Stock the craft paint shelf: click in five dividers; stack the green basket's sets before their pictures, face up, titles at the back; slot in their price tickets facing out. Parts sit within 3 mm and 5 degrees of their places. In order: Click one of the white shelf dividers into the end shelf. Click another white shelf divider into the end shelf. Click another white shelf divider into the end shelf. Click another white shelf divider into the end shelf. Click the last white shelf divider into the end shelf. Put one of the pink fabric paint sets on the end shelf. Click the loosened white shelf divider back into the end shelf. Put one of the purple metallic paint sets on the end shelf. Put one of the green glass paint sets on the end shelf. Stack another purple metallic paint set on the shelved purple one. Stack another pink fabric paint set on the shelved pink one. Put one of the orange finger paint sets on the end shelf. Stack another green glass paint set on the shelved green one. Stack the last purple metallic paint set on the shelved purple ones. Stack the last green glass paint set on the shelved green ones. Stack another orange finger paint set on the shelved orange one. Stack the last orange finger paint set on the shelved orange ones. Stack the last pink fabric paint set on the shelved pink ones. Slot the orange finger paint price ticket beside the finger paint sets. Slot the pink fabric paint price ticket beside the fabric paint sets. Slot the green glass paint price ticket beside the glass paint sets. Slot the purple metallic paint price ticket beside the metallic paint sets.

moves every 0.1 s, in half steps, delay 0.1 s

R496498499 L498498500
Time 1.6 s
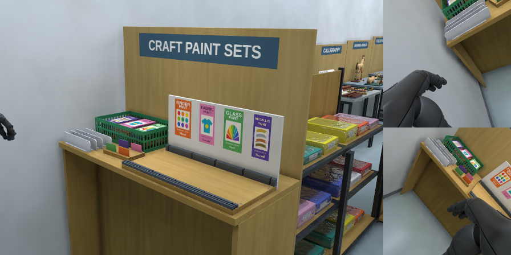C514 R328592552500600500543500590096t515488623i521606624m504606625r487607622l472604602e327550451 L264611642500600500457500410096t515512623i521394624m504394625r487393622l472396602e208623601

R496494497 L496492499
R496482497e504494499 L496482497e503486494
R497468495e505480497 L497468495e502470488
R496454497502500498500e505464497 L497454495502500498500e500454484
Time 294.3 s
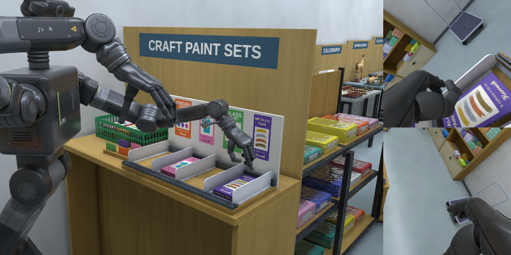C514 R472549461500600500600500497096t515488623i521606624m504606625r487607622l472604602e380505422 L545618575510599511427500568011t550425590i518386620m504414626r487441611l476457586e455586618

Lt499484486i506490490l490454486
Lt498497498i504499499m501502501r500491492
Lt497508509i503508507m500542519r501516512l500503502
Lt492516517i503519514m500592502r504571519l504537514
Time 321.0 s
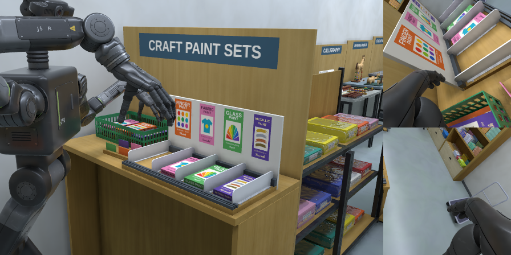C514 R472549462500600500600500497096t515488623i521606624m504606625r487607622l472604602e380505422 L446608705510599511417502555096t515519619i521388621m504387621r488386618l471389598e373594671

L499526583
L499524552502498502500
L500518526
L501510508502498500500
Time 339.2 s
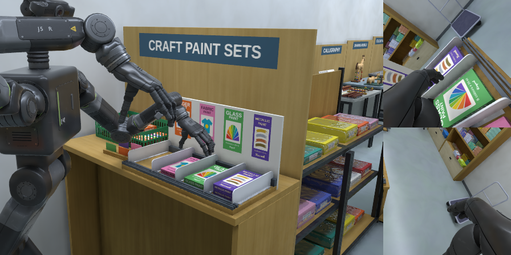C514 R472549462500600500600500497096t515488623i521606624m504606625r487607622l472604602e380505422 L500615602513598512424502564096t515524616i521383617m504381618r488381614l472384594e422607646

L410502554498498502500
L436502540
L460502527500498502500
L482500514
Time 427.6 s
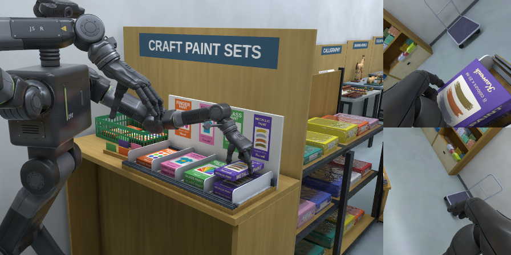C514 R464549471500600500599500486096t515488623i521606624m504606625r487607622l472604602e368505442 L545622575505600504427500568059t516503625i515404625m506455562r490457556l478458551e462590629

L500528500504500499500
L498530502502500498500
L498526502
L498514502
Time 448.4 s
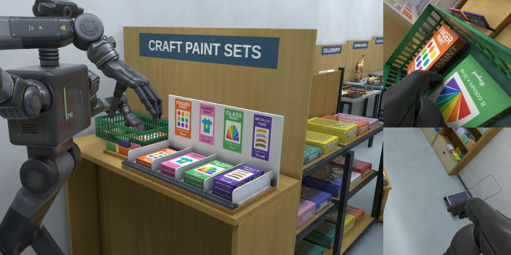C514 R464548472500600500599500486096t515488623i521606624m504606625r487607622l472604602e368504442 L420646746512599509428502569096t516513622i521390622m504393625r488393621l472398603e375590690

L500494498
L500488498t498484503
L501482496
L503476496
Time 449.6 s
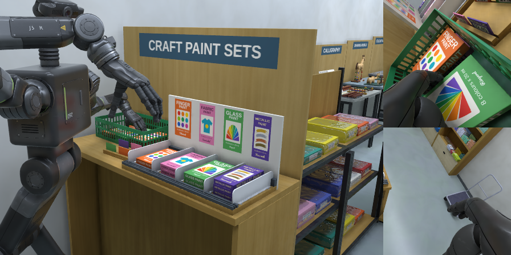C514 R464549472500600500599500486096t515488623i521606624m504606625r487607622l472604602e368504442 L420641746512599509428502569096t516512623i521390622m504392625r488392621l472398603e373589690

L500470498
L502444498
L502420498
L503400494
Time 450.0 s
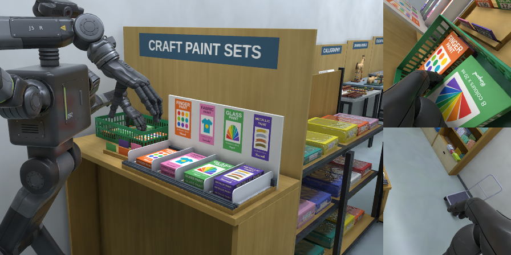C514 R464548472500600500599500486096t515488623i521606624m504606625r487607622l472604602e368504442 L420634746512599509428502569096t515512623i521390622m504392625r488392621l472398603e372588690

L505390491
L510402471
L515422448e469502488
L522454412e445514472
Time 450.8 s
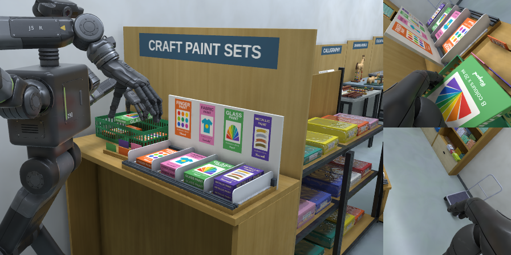C514 R464549472500600500599500486096t515488623i521606624m504606625r487607622l472604602e368504442 L426611720511599510428501569096t515512623i521390622m504392625r488392621l472398603e359589685

L541506358
L541506360
L545506361498502498500r500507502
L557508366498502500500
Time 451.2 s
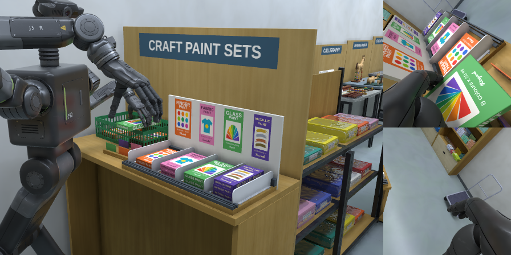C514 R464549472500600500599500486096t515488623i521606624m504606625r487607622l472604602e368504442 L434612693511599510428501570096t515512623i521391622m504392625r488392621l472398603e355598676

L568510374496500501500
L582510384494500501500
L593512392492500501500
L603512393492500501500
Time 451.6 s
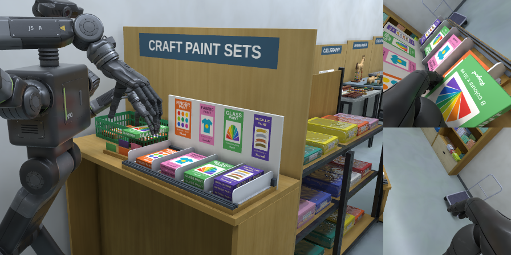C514 R464549471500600500599500486096t515488623i521606624m504606625r487607622l472604602e368504442 L447614668510599507428502570096t516512623i521391622m504392625r488392621l472398603e359602675

L605512395494498501500
L605510395496498501500
L605508397496498499500e622494527
L609504400e631494514
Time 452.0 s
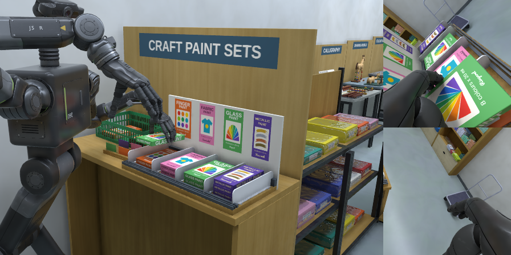C514 R464549472500600500599500486096t515488623i521606624m504606625r487607622l472604602e368504442 L467617647508600504428503569096t516512623i521391622m504392625r488392621l472398603e378601682

L609502400e640500497
L610500400503500496500e645508475
L610500400e640520448
L610498400503500496500e633524425
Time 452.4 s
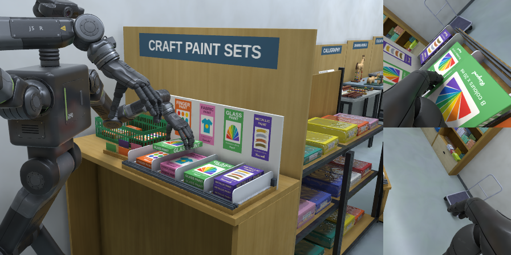C514 R464549472500600500599500486096t515488623i521606624m504606625r487607622l472604602e368505442 L487618627508600504428503569096t516512623i521391622m504392625r488392621l472398603e405601682

L610498400e625522410
L606500403503500496500
L599504409t497488502r501508502
L581510426503500496500
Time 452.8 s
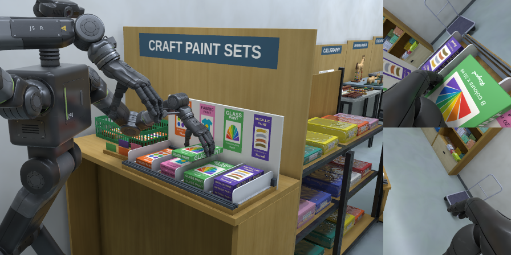C514 R464549471500600500599500486096t515488623i521606624m504606625r487607622l472604602e368504442 L508619608509599505428503569096t516512623i521391622m504392625r488392621l472398603e430605666

L562514446
L536514471
L516512488
L504504499
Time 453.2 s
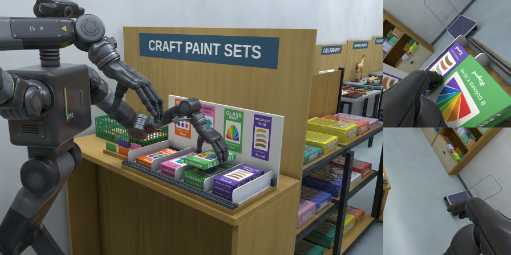C514 R464549471500600500599500486096t515488623i521606624m504606625r487607622l472604602e368504442 L519622598509599506428502569096t516512623i521391622m504392625r488393621l472398603e440606654

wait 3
L500498502
hold
L497498504
L497498506
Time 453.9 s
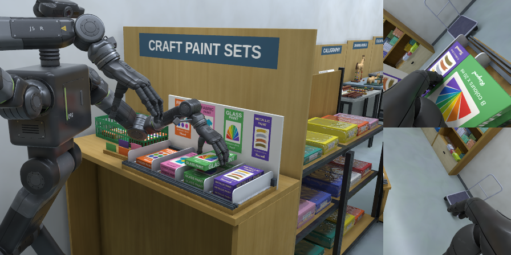C514 R464549471500600500599500486096t515488623i521606624m504606625r487607622l472604602e368504442 L519622598510599506428503569096t516512623i521391622m504392625r488393621l472398603e440606654

hold
hold
hold
L500504502502500498500
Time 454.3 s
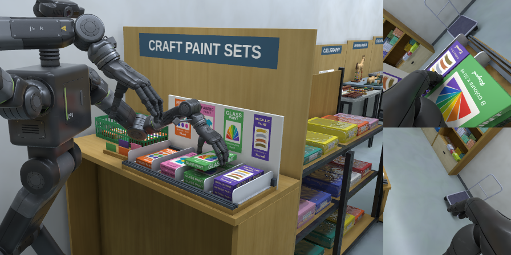C514 R464549471500600500599500486096t515488623i521606624m504606625r487607622l472604602e368504442 L519623599510599506428503569096t516512623i521391622m504392625r488393621l472398603e440606654

L500510502505500497500
L498520502506500497500i501511504m500510502
L498524500
L500528500
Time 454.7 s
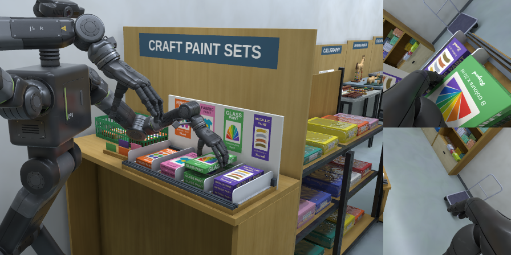C514 R464549471500600500599500486096t515488623i521606624m504606625r487607622l472604602e368504442 L519626599511599509428502569096t516512623i521390622m504393625r488393621l472398603e439607654

L500524500
L500516500
L500508500
hold
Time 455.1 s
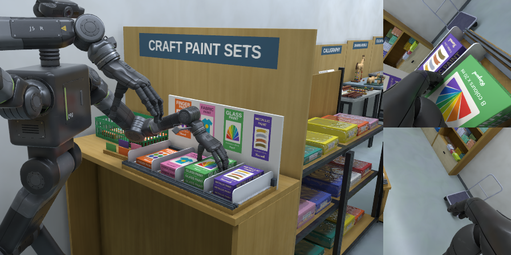C514 R464549471500600500599500486096t515488623i521606624m504606625r487607622l472604602e368504442 L519630599511599509428502569096t516512623i522390622m504393625r488393622l472398603e438608654

hold
Lt498491502i500509503m500507501r500506502l500501501
Lt499497501i500503501m500502500r500502501l500500501
Lt500501500i500499500m500499500r500499500l500499500
Li500499499m500498499r500499499l500498499
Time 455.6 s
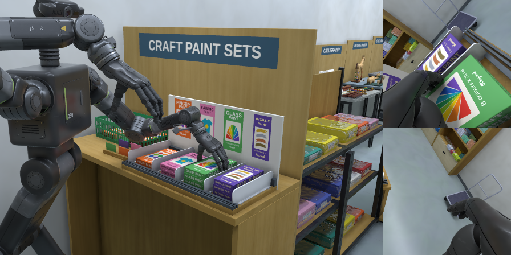C514 R464549471500600500599500486096t515488623i521606624m504606625r487607622l472604602e368504442 L519630598511599509428502569096t515515622i521390622m504392625r488392622l472398603e438608654

Lt500499501i500498499m500498499r500498498
Lt500499500i500498498m500498498r500498498l500497498
Lt500503499i500495497m500495497r500494496l501496497
Lt500508496i500493495m500493495r500493495l501495497
Lt500507495i500495496m500495496r500495497
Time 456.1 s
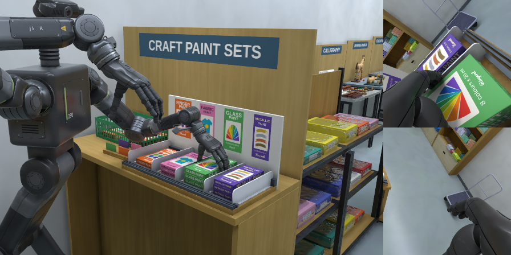C514 R464549471500600500599500486096t515488623i521606624m504606625r487607622l472604602e368504442 L519630598511599509428502569096t515516622i521386619m504388623r488389619l473396602e438608654

Li500497498m500499499r500499500l499495497
Lt500507495i500496498r500503502l498496497
Lt500508495
Lt498508496
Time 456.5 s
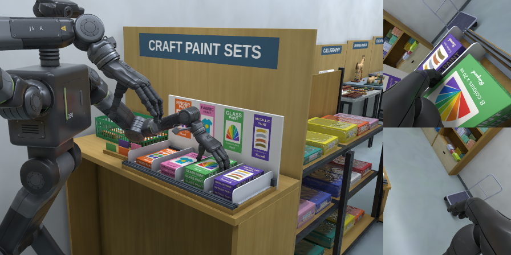C514 R464549471500600500599500486096t515488623i521606624m504606625r487607622l472604602e368504442 L519631598512599509428502569096t515516619i521385618m504386621r488385617l473391599e437608654

Lt500509496i499495498
Lt502509496m500498500
Lt501509496
Lt498509495i499494497
Lt502510495i499493496
L500496502t502511495
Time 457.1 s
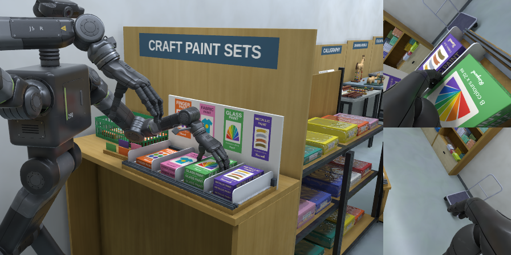C514 R464549471500600500599500486096t515488623i521606624m504606625r487607622l472604602e368504442 L519631598512599509428503569096t515516619i521385618m504386621r488387618l472392600e437608654

L500496502500500500500t501511495i499492496m499498499
L498492502497500495500t498511494
L498486502495500493500t501512494
L497480504493500493500i500491495
L497474504493500493500m500499500
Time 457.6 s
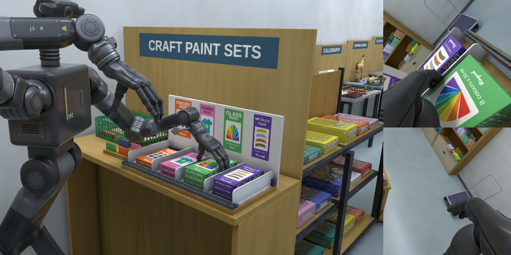C514 R464549471500600500599500486096t515488623i521606624m504606625r487607622l472604602e368504442 L519630598514599507428505569096t515517618i520385618m503385621r488387618l472392600e436609655

L495464503t499511494i500496498m501502501
L494458503t501510494i500505503
L495450503t499498502i500509505
L500454502t500493504i500509505
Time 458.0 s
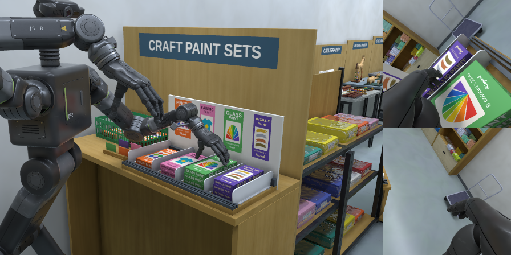C514 R464549471500600500599500486096t515488623i521606624m504606625r487607622l472604602e368504442 L519624598518598504428510569096t515527614i521378615m504386621r488387618l472392600e436608656

L500470500t500493505
L500488500t502496502i500503502m500501500
Lt500498501
hold
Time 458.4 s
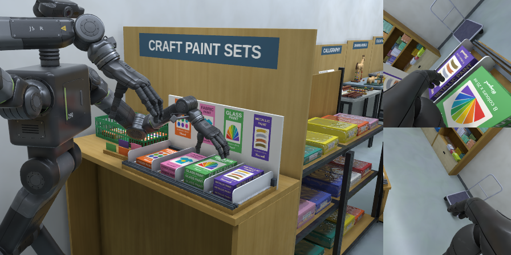C514 R464549471500600500599500486096t515488623i521606624m504606625r487607622l472604602e368504442 L519618598517598504428510569096t516520619i521387620m504387621r488387618l472392600e439606656

hold
Lt504497502i501498499l500499499
Lt533475504i502491495m500493499r499497499
Lt558444493i504479487m500483496r498491496l498496497
Lt555415472i504476483m500471489r497481491l492487489
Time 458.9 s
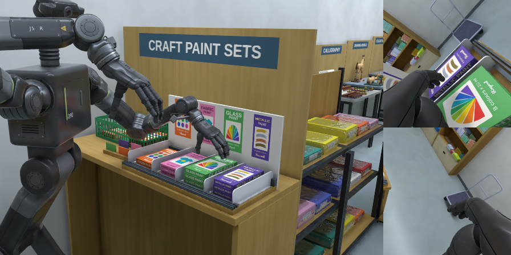C514 R464549471500600500599500486096t515488623i521606624m504606625r487607622l472604602e368504442 L519618598517598504428510569096t524514622i521385619m504386621r488386618l473394601e439606656

Lt518405455i504483486m500470485r496479488l490486488
Lt488428461i502492492m500477485r497479485l490488488
Lt477461478i501494493r498488490l494494493
Lt487490497i501497497m500497497
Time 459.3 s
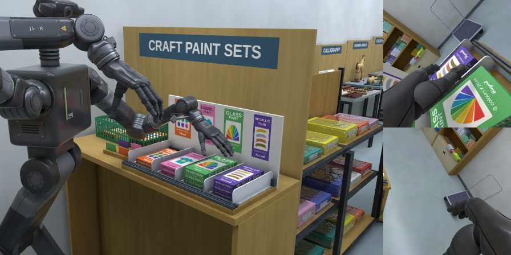C514 R464549471500600500599500486096t515488623i521606624m504606625r487607622l472604602e368504442 L519618598517598504428509569040t575412581i526362602m504351606r484363605l464382592e439606656

Lt492501505i501505506m500520514r500509507l499500499
Lt491510513i502517515m501576521r503555522l502522513
Lt483516515i502522517m501607484r506597497l510563508
Lt478518513i502523515m501587449r507591455l516579475
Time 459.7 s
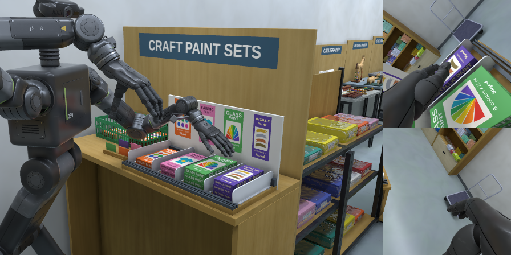C514 R464549471500600500599500486096t515488623i521606624m504606625r487607622l472604602e368504442 L519618598517598504428510569019t556403583i527365606m504374620r484373612l462385594e439606656

Lt481513507i501515508m501540445r503552441l513556451
Lt490506501i500510505r501512461l507520456
Lt496503499r501500488l503500481
Lt500502501m500499494r500499494l501499495
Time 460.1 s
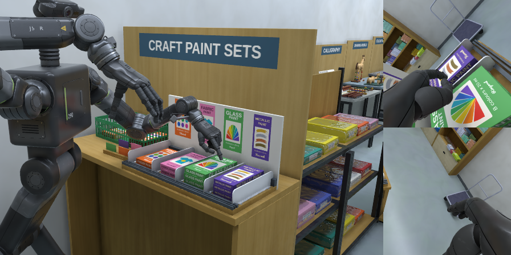C514 R464549471500600500599500486096t515488623i521606624m504606625r487607622l472604602e368504442 L519618598517598504428510569000t534420595i529388621m506460570r490464565l478464560e439606656

L500494502t500502501
L497486504t500501500r500499497
L490480513500498500500l500500499
L478478529500494500500
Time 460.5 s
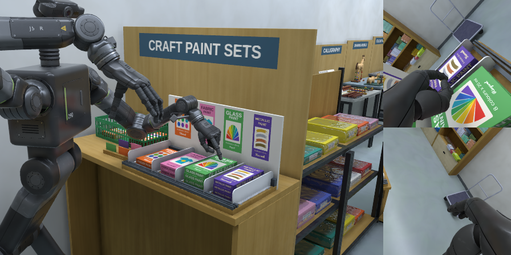C514 R464549471500600500599500486096t515488623i521606624m504606625r487607622l472604602e368504442 L519617599517598504428509569000t533422595i529390622m506459564r490463559l478463555e439605656

L458482553500490500500
L439490578498484502500
L425502595498480502500e413504573
L417510606500478502500e395500577
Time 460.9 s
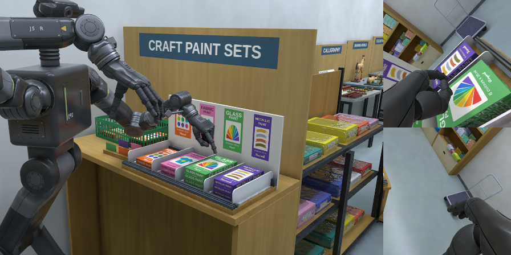C514 R464549471500600500599500486096t515488623i521606624m504606625r487607622l472604602e368504442 L512614608517598505424510564000t533422594i529390622m506459564r490462559l478463554e433605664

L412514609500478502500e383490575
L412514611500478502500e373482572
L415516607499478504500e369482555
L414516609499478504500e364486534
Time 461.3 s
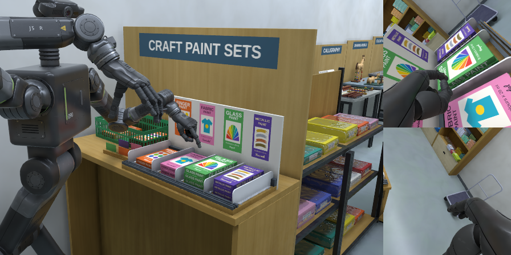C514 R464549471500600500599500486096t515488623i521606624m504606625r487607622l472604602e368505442 L495616629516599507415510552000t533422594i529390622m506459564r490462559l478463554e410604679

L415512607500474502500e365496510
L417508608500466502500e372506489
L419500608499456504500e387512472
L423492609497446506500
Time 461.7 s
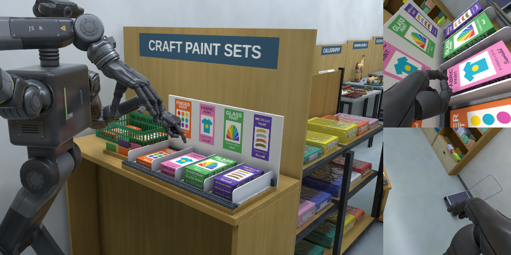C514 R464549471500600500599500486096t515488623i521606624m504606625r487607622l472604602e368505442 L477618651513599508407510535000t533422594i529390622m506459564r490462559l478463554e383603682

L425486609497436506500
L424480611497430504500
L424476611497426504500
L425476609495424503500
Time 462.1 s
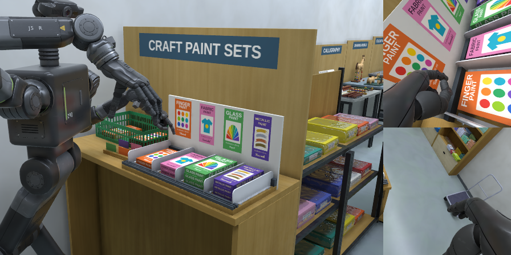C514 R464549471500600500599500486096t515488623i521606624m504606625r487607622l472604602e368504442 L461615672507599510400508496000t533422594i529390622m506459564r490462559l478463554e366605675

L426476611495422503500
L427476609494424503500
L424476611494424503500
L424476611494424503500
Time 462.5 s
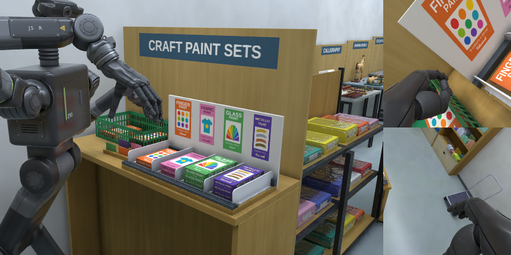C514 R464549471500600500599500486096t515488623i521606624m504606625r487607622l472604602e368504442 L446610694501600509415506447000t533422594i529390622m506459564r490462559l478463554e361607671

L427480609495424503500
L426482611496424501500
L427492609496424501500
L427500607498424502500
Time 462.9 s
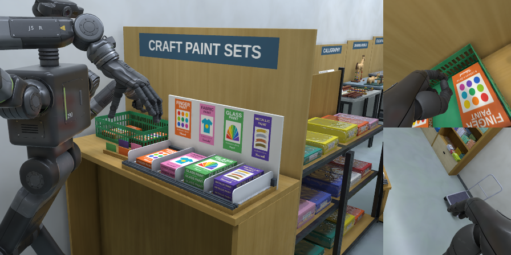C514 R464549471500600500599500486096t515488623i521606624m504606625r487607622l472604602e368504442 L431606715497600504452502412000t533422594i529390622m506459564r490462559l478463554e362606672

L429508607498424500500e511486520
L431510606500426500500e513484524
L431512606500424500500e521482527
L431514606500424500500e528480530
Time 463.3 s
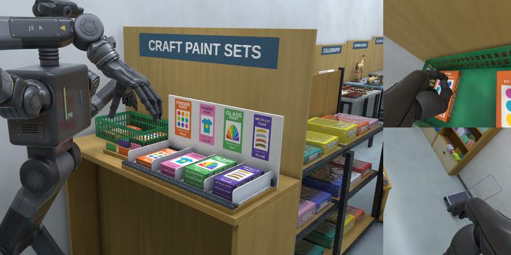C514 R464549472500600500599500486096t515488623i521606624m504606625r487607622l472604602e368504442 L417606736497600500501500400000t533422594i529390622m506459564r490462559l478463554e365603677

L431516606500426498500e532476533
L432518602502428498500e536472535
L437520590502434498500e536472533
L450522574502446498500e532474529
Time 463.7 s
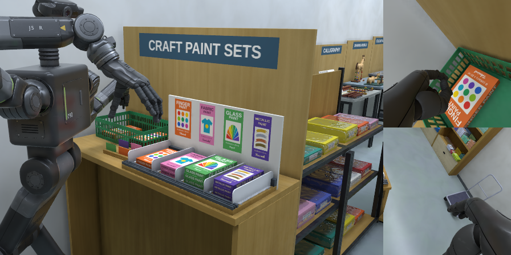C514 R464549472500600500599500486096t515488623i521606624m504606625r487607622l472604602e368504442 L403609757499600499549500413000t533422594i529390622m506459564r490462559l478463554e371598683

L465524550502462500500
L480522528502478500500
L491516509502490500500
hold
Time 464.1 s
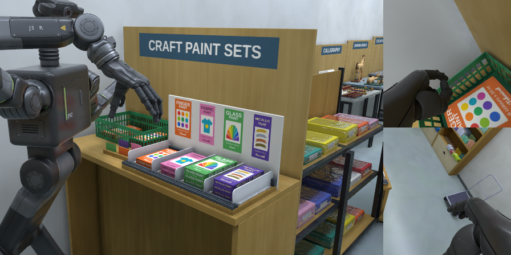C514 R464549472500600500599500486096t515488623i521606624m504606625r487607622l472604602e368504442 L395613769500600500571500430000t533422594i529390622m506459564r490462559l478463554e376594688

L500502498500498502500
hold
hold
hold
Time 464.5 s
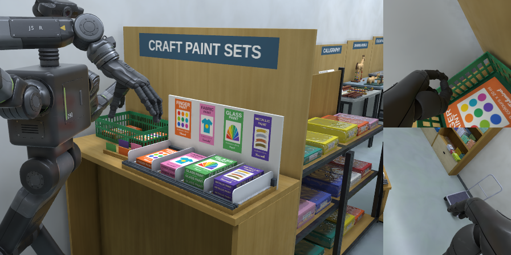C514 R464549472500600500599500486096t515488623i521606624m504606625r487607622l472604602e368504442 L395614769500600500573500431000t533422594i529390622m506459564r490462559l478463554e376594688

hold
L503496496
L503496492
hold
hold
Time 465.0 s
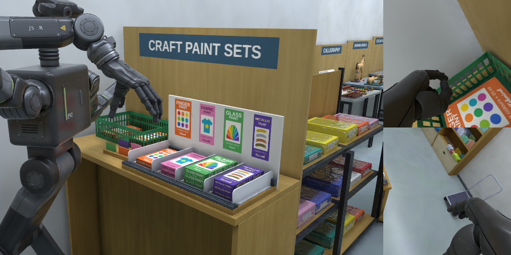C514 R464549472500600500599500486096t515488623i521606624m504606625r487607622l472604602e368504442 L395614769500600500573500431000t533422594i529390622m506459564r490462559l478463554e376594688

L502496498
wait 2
L502504498500502500500
L504514501
L502524500502504500500
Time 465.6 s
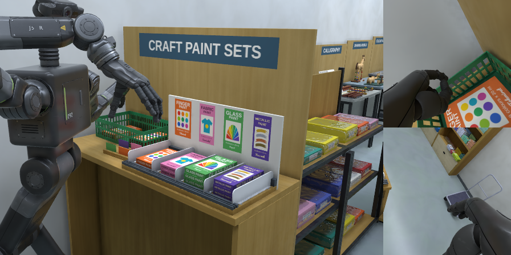C514 R464549472500600500599500486096t515488623i521606624m504606625r487607622l472604602e368504442 L395614769500600500572500431000t533422594i529390622m506459564r490462559l478463554e376594687

L502528500
L502536500
L502544498
L502550498
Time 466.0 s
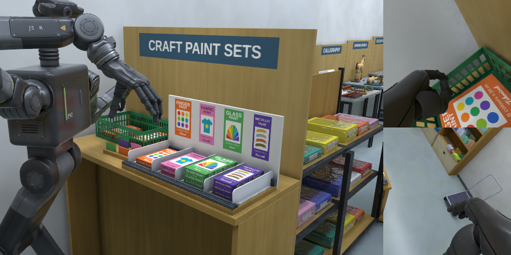C514 R464549472500600500599500486096t515488623i521606624m504606625r487607622l472604602e368504442 L395620769500600500571501430000t533422594i529390622m506459564r490462559l478463554e376597686

L502554498
L502554498
L500550498
L500542498e495508491
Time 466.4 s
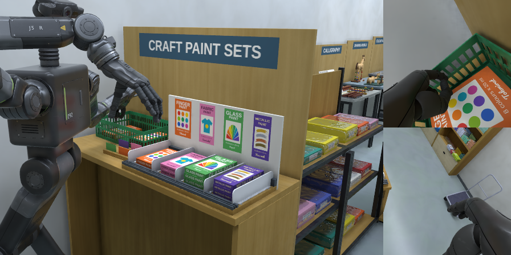C514 R464549472500600500599500486096t515488623i521606624m504606625r487607622l472604602e368504442 L395632769500600500571500430000t533422594i529390622m506459564r490462559l478463554e377600683

L498532500
L500520500
L500514500
L500510498
